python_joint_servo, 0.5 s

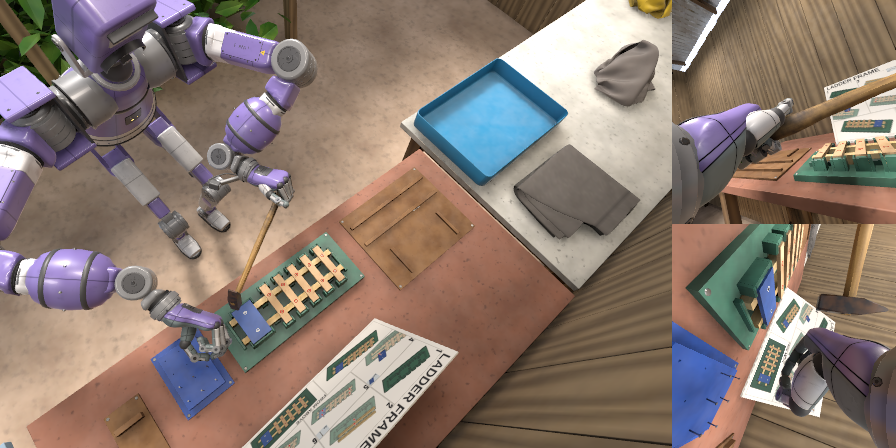R joints 131 60 -106 102 16 -36 9, 704 -293 903, 75 -52 -41, 57 82 0, 0, tips 17 38 106, 19 53 108, 6 43 70, -10 41 62. L joints 136 25 -128 127 3 -109 144, 574 85 885, 79 -3 -62, -58 -38 -72, 0, tips 64 -96 78, 22 -37 62, 5 -41 52, -12 -41 48. Torso joints 280. Base. Camera 902 -226 1770, -23 37 -90, 75 65 8
right.servo_j([2.280, 1.040, -1.851, 1.776, 0.280, -0.629, 0.163])
right.gripper.move(0.000)
right.move_thumb(0.017, 0.038, 0.106)
right.move_index(0.019, 0.053, 0.108)
right.move_middle(0.006, 0.043, 0.070)
right.move_ring(-0.010, 0.041, 0.062)
left.servo_j([2.379, 0.441, -2.233, 2.222, 0.059, -1.894, 2.514])
left.gripper.move(0.000)
left.move_thumb(0.064, -0.096, 0.078)
left.move_index(0.022, -0.037, 0.062)
left.move_middle(0.005, -0.041, 0.052)
left.move_ring(-0.012, -0.041, 0.048)
torso.move(0.280)
base.move(0.000, 0.000, 0.000)

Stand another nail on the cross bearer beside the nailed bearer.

right.servo_j([2.088, 1.039, -1.801, 1.858, 0.046, -0.847, 0.364])
right.gripper.move(0.006)
right.move_thumb(0.017, 0.033, 0.106)
right.move_index(0.018, 0.061, 0.108)
right.move_middle(0.006, 0.044, 0.073)
right.move_ring(-0.010, 0.040, 0.066)
left.servo_j([2.375, 0.446, -2.230, 2.225, 0.052, -1.896, 2.527])
left.move_thumb(0.064, -0.095, 0.079)
left.move_index(0.022, -0.039, 0.058)
left.move_middle(0.005, -0.045, 0.052)
left.move_ring(-0.012, -0.042, 0.046)
